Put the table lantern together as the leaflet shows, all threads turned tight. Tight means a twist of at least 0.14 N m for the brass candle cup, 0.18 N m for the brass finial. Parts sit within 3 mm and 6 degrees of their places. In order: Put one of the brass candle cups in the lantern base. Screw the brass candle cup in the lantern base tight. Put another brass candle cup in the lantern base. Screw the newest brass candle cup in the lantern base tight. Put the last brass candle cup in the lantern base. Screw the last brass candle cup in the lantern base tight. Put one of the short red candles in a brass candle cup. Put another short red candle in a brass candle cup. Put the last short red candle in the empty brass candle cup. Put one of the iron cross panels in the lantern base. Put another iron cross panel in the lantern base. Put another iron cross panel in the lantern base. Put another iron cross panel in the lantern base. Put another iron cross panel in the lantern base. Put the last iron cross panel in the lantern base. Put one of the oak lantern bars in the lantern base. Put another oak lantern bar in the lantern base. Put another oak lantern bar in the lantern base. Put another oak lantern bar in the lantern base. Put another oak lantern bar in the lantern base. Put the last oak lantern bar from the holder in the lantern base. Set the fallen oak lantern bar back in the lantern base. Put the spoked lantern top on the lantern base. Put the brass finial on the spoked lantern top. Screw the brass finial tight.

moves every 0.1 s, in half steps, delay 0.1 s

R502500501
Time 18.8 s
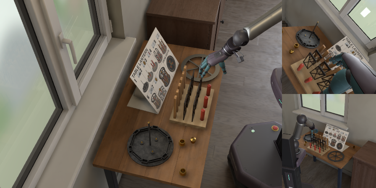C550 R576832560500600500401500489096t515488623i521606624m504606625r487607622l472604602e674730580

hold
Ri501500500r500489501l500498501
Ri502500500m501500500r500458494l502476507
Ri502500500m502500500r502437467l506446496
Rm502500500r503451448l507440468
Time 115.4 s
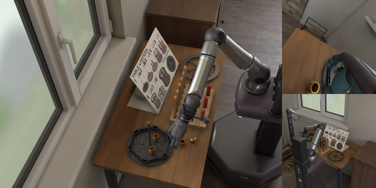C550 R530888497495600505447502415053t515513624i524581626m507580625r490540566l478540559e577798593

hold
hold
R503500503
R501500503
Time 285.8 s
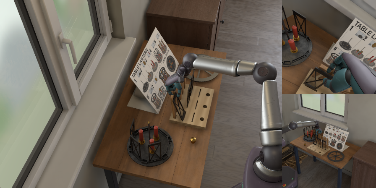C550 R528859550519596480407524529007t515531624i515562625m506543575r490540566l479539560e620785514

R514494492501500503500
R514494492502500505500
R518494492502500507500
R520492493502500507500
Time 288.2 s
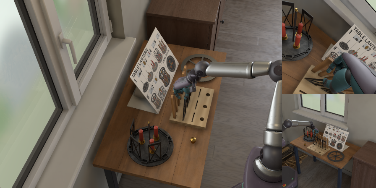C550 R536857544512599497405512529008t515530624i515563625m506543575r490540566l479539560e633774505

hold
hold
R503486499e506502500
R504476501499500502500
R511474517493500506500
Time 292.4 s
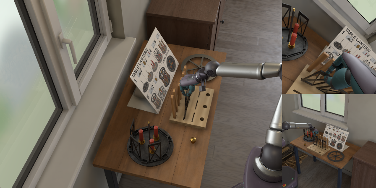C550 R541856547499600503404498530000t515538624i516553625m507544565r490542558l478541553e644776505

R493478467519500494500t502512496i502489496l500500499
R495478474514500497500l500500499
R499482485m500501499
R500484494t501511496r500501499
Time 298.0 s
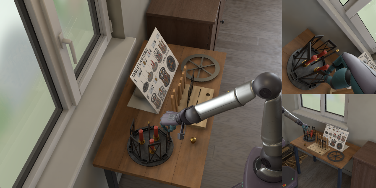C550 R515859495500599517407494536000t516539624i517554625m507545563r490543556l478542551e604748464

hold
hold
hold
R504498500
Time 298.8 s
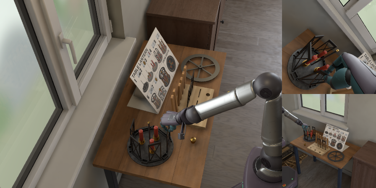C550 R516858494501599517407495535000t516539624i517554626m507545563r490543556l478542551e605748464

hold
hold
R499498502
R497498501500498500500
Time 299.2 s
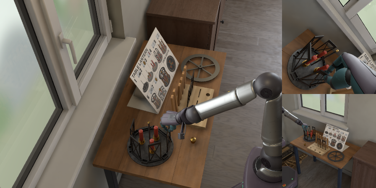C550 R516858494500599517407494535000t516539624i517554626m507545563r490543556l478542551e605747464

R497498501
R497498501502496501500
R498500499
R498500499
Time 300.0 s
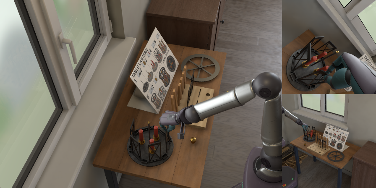C550 R514858495500598518406494533000t516539624i517554626m507545563r490543556l478542551e604748465

R503500499501498498500
hold
R504500501
R504500501
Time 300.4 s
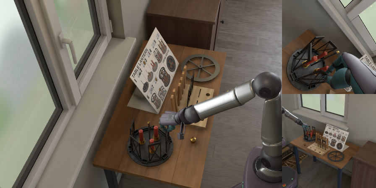C550 R514858495501598518406495532000t516539624i517554626m507545563r490543556l478542551e604748465

R504500500
R504502500
R504506500
R504510500
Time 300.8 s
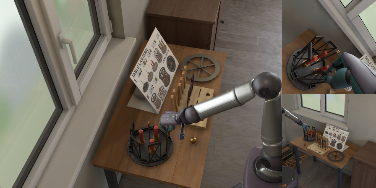C550 R515859495501598518406495532000t516539624i517554626m507545563r490543556l478542551e604748465

R503508499
hold
hold
hold
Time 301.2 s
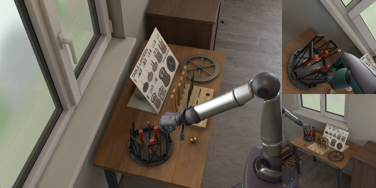C550 R515860495501598518406495532000t516539624i517554626m507545563r490543556l478542551e603748465

R503504499
R505510498
R506514496
R505512498
hold
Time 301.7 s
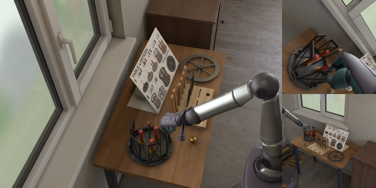C550 R515862495501598518406495532000t516539624i517554626m507545563r490543556l478542551e602748465

hold
hold
hold
R504500501t501511496
R504498501
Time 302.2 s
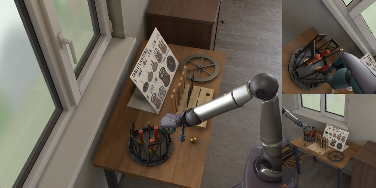C550 R515862494500598518406495532000t516539624i517554626m507545563r490543556l478542551e601748464

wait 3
Rt501508497i501492497
Rt500503499i500497499
Rt500499500i500501500
Rt500497500i500503500
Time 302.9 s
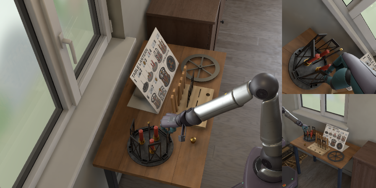C550 R516862495501598518406495532000t515538624i517554626m507545563r490543556l478542551e602748464

Rt500495500i500505500
Rt500492500i499509500m500498503r500498503l501498502
Rt500496500i499506500m500499504r500499503l501497503
Rt500498500m500500506r500498506l501498505
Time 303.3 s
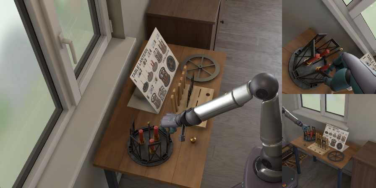C550 R516862495501598518406495532004t515533624i516559626m507545564r490543557l478541552e602748464

R503496499m500500504r500499504
R503482499m500498505
R503466499m500499504r500500502l500500502
R502454501r500500502
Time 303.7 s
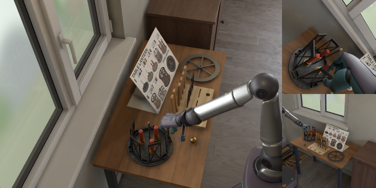C550 R516862494501598518406495532007t515531624i516563626m507543570r490541562l479539556e602748464

R502452501m500500502r500500502l500500502
R502466501m499501502r500500502
R501482498l500500502
Rr500500502
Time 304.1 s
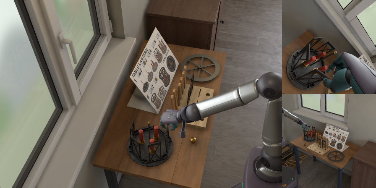C550 R516854495501598518406495532007t515531624i516563626m506543573r490541564l478539559e608747463

Rr500499501
hold
R503498499
R503486499
R502470501
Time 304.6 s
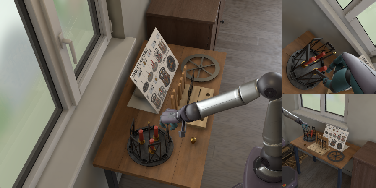C550 R516853494501598518406495532008t515531624i516563626m506544574r490540566l478539560e608747463

R502458501
R502458501
R503472499
hold
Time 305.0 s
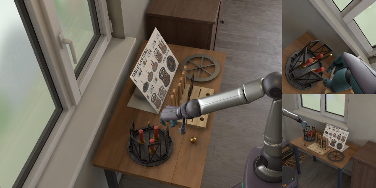C550 R516847494501598518406495532008t515531624i516563626m506544574r490540566l478539560e612746463

R502496501
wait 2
R503498499
Rt500496501i500506501m500500504
Rt499483503i499520503m499505523
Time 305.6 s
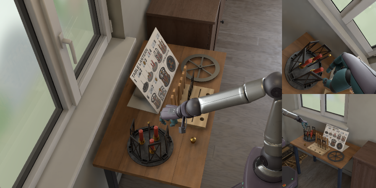C550 R516846494501598518406495532008t515531624i516563626m506544574r490540566l478539560e613746463

Rt500471501i502530501m499528543
Rt500467499i506532498m501551543
Rt501473496i504522496m501550525
Ri502512497m501530508
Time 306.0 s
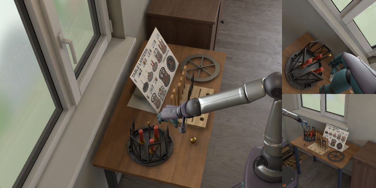C550 R516846494501598518406495532064t515503626i518593627m506570619r490540566l478539560e613746462

Rt500494498i503505499m501517500
Rm500509499
hold
hold
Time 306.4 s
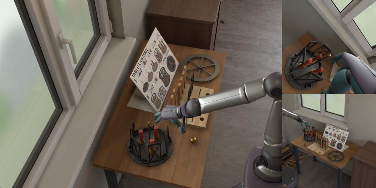C550 R516846494501598518406495532096t515488623i523605624m507605626r490540566l478539560e613746462

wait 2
R502494501t500517502i501488501m500488500
R502496501497498501500
R502518505483494500500t500514501i500489500m500488500
R503546510468490501500t500510500i500491499m500488500
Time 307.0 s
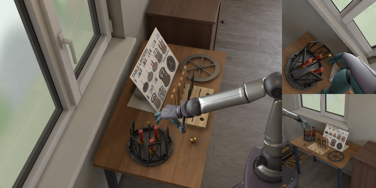C550 R516846494501598518405495532080t515501625i524594626m506597625r490540566l478539560e613746463

R503558510468490501500t500511499i500490499m500488500
R502552507478492502500t500511500i500489500m500488500
R502532501t500504500i500495500m500495500
Rt500503500i500495500m500495500
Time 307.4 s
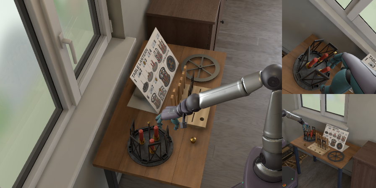C550 R516854495500600501404500527053t515514624i524582625m506582625r490540566l478539560e615752478

Rt500500499i500499500m500499500
Rt500505499i500497500m500496499r500501498l501501498
Rt500501500i500499500m500499500r500501500l501500500
R503502499t500503500i500496500m500496500r500500501
R503514499t500503500i500495500m500496500
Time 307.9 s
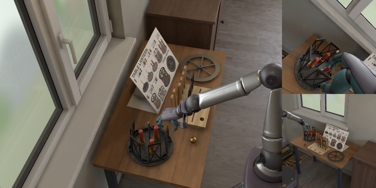C550 R516856495500600500404500527044t515518624i524577625m506577625r490541565l479539559e614753480

R501528498500502500500t500504500i500495500m500495500
R501534498i500495500m500495500
R501528498t500503500i500495500m500496500
R502516501500500500500t500503500i500495500m500495500
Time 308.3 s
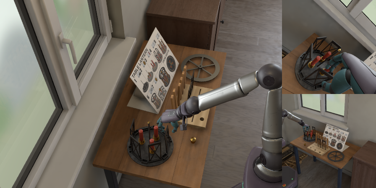C550 R516860495500600500404500527035t515522624i524571625m506572625r490540566l479539560e611753480

Rt500503500i500495500m500495500
Rt500503500i500495500m500495500
Rt500503500i500495500m500495500
Rt500503500i500495500m500495500
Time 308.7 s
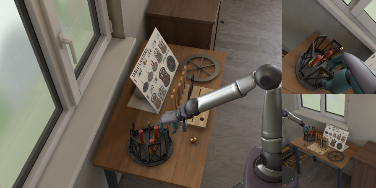C550 R516862495500600500404500527025t515525624i524565625m506566625r490540566l479539560e610753480

Rt500499500i500495500m500495500
Ri500495500m500495500
Ri500495500m500495500
Ri500494500m500495500
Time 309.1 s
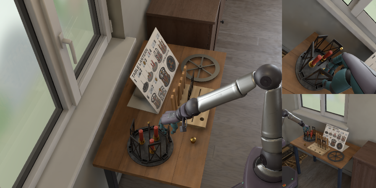C550 R516862495500600500404500527018t515526624i524559626m506559625r490540566l479539560e610753480

Ri500494500m500495500
Ri500495500m500495500
Rt500503500i500498499m500499499
Rt500508499i499497498m500498498r500500498l500501498
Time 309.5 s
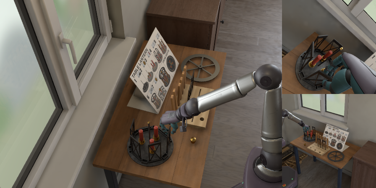C550 R516862495500600500404500527013t515525624i524552626m506553625r490540566l479539560e610753480

Rt500506500i500499500m500498500r499500500l500501500
Rt500505501
Rt500504501r500500501l500500501
Rt500506500
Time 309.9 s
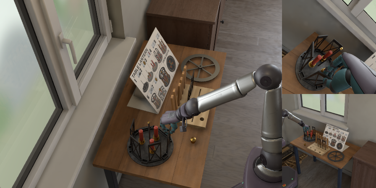C550 R516862495500600500404500527005t515531624i524551626m506551625r490540566l479540559e610753480

Rt500504499i499497499
Rt500507498i498494498m500497498r500500498l500500498
Rm500496498r500500497
Rt500508498i499494498m500495498r500500497l501500497
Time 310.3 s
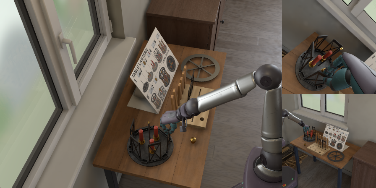C550 R516862495500600500404500527002t515533625i524550626m506551625r490540566l479540559e610753480

Rt500506498i499496498m500497499
Rt500502500i500499500m500499500r500500501l500500501
Rt500499500i500502501m500502500r500500502
Rt500498500i501505501m500505500
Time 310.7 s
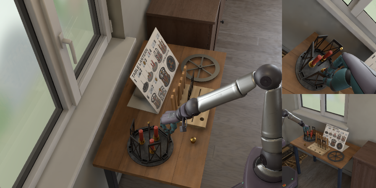C550 R516862495500600500404500527002t515532625i524548625m506549625r490540563l479540557e610753480

Rt500496499i500505500m500506500
Ri500512500m500509500l500500501
Rt500501500i499509500r500500501
Rt500504500i500506500
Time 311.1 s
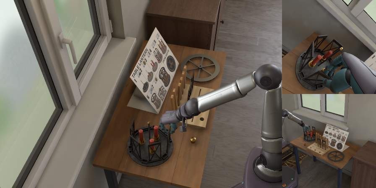C550 R516862495500600500404500527012t515529624i524555625m506556625r490540565l478539559e610753480

Ri500501500
hold
hold
R503496499
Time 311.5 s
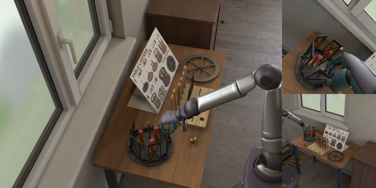C550 R516862495500600500404500527013t515532624i524561626m506560625r490540566l478539559e610753480

hold
R503492499
R503490499
R500488500
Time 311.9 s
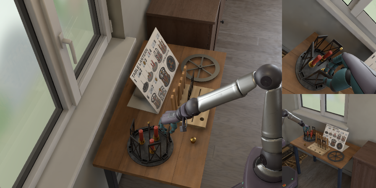C550 R516862495500600500404500527013t515533624i524561626m506560625r490540566l478539559e610753480

R502488501e511502506
R502486501
R503482499
R503476499
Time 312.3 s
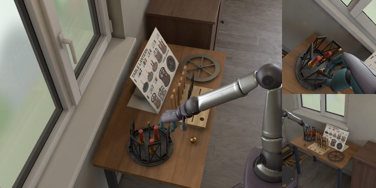C550 R516860495500600500404500527013t515533624i524561626m506560625r490540566l478539559e612753481

R503474499
R503480499
hold
hold
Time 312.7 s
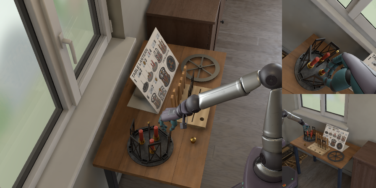C550 R516856495500600500404500527013t515533624i524561626m506560625r490540566l478539559e614753480

hold
R500494500t500494500i500506500m500506501
R493484497t500485500i500516500m500516501
R469464491
R442444484
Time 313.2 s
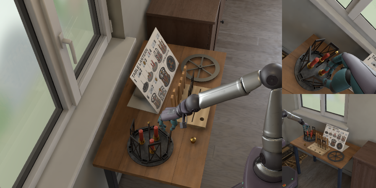C550 R515855495500600500404500527026t515526624i524567626m506567626r490540566l478539559e615753480

R410432479
R390432480e437520514
R381448493e422534526
R382472511e414546536
